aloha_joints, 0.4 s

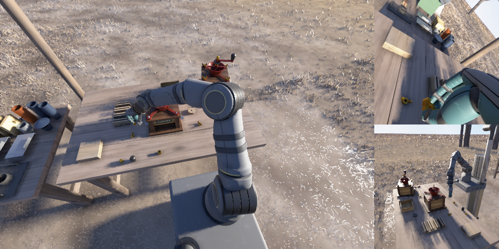R joints 7 40 48 96 -25 22 -12, 482 316 950, 1 2 -100, 54 84 2, 9, tips 14 26 105, 17 49 105, 4 47 105. Torso joints 563. Base. Head -11 54. Camera 11 145 1526, 57 -12 -81, -20 -98 0
[0.117, 0.701, 0.837, 1.674, -0.435, 0.376, -0.216, 0.12, 0.014, 0.026, 0.105, 0.017, 0.049, 0.105, 0.004, 0.047, 0.105, 0.563, 0.000, 0.000, 0.000, -0.200, 0.948]

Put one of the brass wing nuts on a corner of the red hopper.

[0.066, 0.545, 0.631, 1.725, -0.412, 0.337, 0.049, 0.00, 0.016, 0.044, 0.099, 0.017, 0.037, 0.101, 0.004, 0.040, 0.102, 0.563, 0.000, 0.000, 0.000, -0.200, 0.945]
